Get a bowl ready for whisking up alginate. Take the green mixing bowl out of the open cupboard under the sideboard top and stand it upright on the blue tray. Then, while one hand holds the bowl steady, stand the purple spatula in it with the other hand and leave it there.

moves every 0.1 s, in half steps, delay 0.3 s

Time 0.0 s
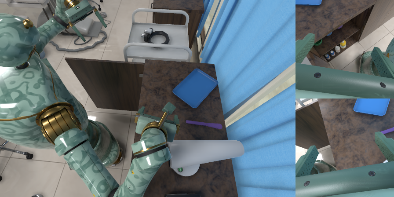C560 R510623308515566573597506476110e475646237 L438612404556566450424517438110e371631461

hold
R500498500
R499498504500498498500
R500496512503496494500
R498492520503492493500e502492498 L498498500
R499490528504490491500e503484496
R499488536506488489500e503486496
R496484542511486488500e504484499
R492480549515484487500e504486499
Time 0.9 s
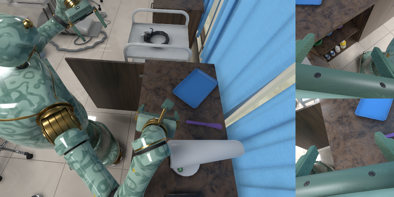C560 R510622311514565575598502480110e475645237 L438612404556566450424517438110e371631461

R489476559519482487500e504484499
R483474564521480488500e506480499
R479470567524480490500e506478499
R476468571530482494500e506478501
R474462570533484496500e506478501
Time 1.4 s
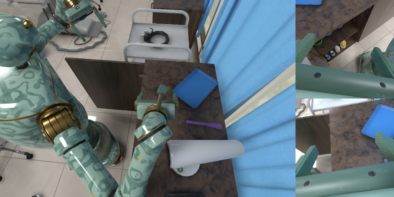C560 R509617325509554584599491495110e477640237 L438612404556566450424517438110e371631461

R474460568535488501500e506474501
R479458565537492507500e506472501
R484458560538496512500
R494460554540502516500
R505462546539506520500
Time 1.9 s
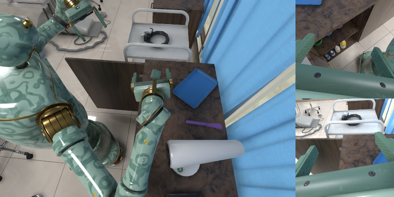C560 R503607344498528596599488506110e479632237 L438612404556566450424517438110e371631461

R519468538534512523500
R531476530532520525500
R542488525528526524500
R554500517524530525500
R560512508520532524500
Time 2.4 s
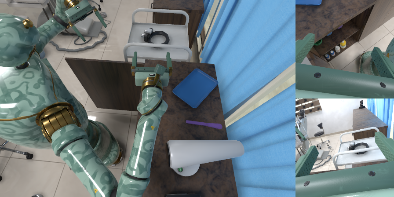C560 R504597358502495600600504498110e481623238 L438612404556566450424517438110e371631461

R564522498516536523500e506476509
R565530490510538520500e506478509
R564538484504538519500e504476509
R557540479501538516500e504476509
R550542475499536514500
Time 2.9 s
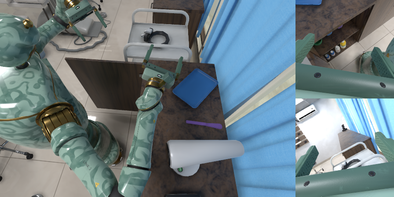C560 R520600360534480592592529472110e482616240 L438612404556566450424517438110e371631461

R542540474496532511500
R536536472496528509500
R529532475497524507500
R520526480495518507500
R513518484495514505500e501484506
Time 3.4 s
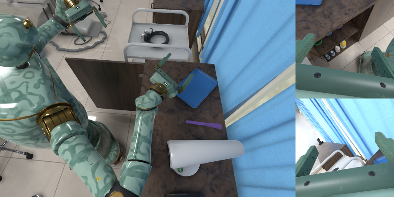C560 R534611354564487576574540445110e484611242 L438612404556566450424517438110e371631461

R508508489498508502500
R503502496
hold
hold
hold
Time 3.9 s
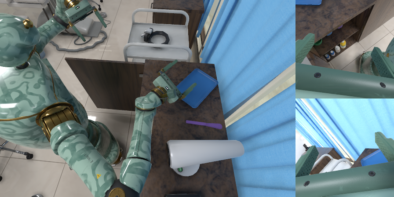C560 R539616350573492568564541435110e484608243 L438612404556566450424517438110e371631461

hold
hold
R498498500
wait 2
R494512478506508501500
R490526457512514502500
R488536447516516503500e476638469
R489546443516520503486e464650477
R496564446509522506500
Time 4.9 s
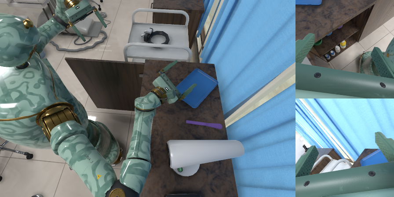C560 R538617348575492566562542434110e484611242 L438612405556566450424517438110e371631461

R504578458500522510473
R516592472489520512500
R525600485482518517479
R530598494478516518500
R527588497477514516493
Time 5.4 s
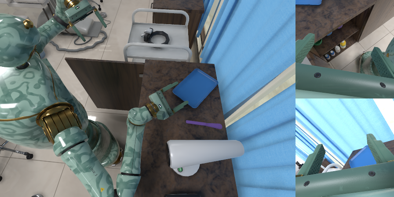C560 R536633335586491550547551428074e475642236 L438612404556566450424517438110e371631461

R518564500483510513500
R510540500490506508500
R504518499495502505500
R500506498
hold
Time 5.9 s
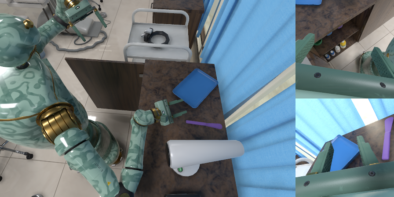C560 R543658333592512537529542414046e477651242 L438612404556566450424517438110e371631461

hold
R510508502493504507500
R522520504487510514500
R529528508482514519500
R533532508479516522500
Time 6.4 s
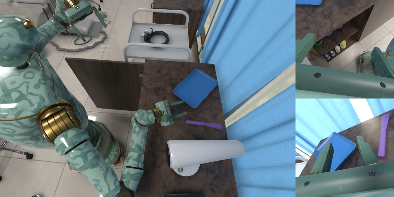C560 R544660333592514536528541413046e477651242 L438612404556566450424517438110e371631461

R533532508479516524500
R529532506477516524500
R523528498479514524500
R516524491481514527500
R506520481482512529500
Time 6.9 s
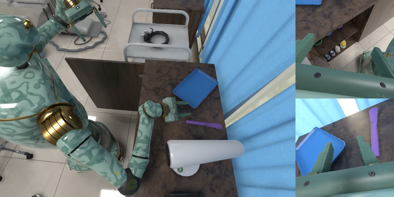C560 R552668335591536520510528405046e483660255 L438612404556566450424517438110e371631461

R495514473484512529500
R487508461484510529500
R484504456486508530500
R485502464491508523500
R490502478495506515500
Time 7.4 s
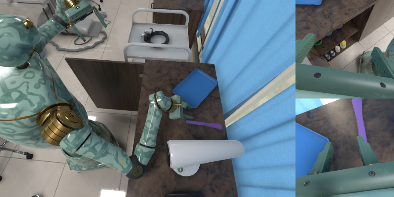C560 R555674332580560501493510401046e487664267 L438612404556566450424517438110e371631461

R496500489497502507500
hold
R498498498
hold
hold
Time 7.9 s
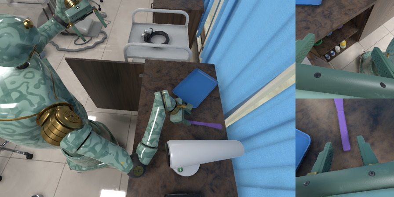C560 R553675325567573491488500401046e488662267 L438612405556566450424517438110e371631461

hold
R508516500
R516534499500502502500
R521540498
R518536500502500500500
R510528500
R505518497
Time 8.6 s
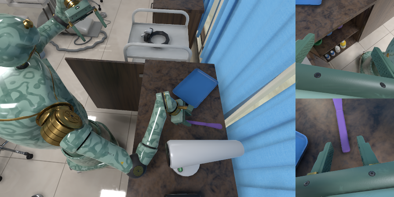C560 R554679324567574491487499401046e488663268 L438612404556566450424517438110e371631461

R500510498
hold
hold
R500504498
R500500498
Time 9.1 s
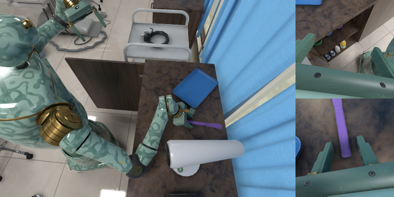C560 R557685324567574492487501401046e487663267 L438612405556566450424517438110e371631461

hold
R500498498
hold
hold
R500496500
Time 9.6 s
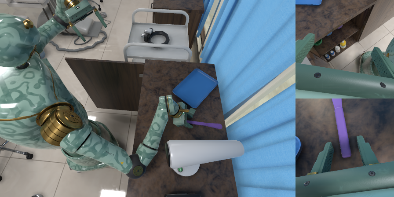C560 R557685324567574492487500401046e487663267 L438612404556566450424517438110e371631461

R500496502500500498500e497506506
hold
hold
hold
R500498498500500500460
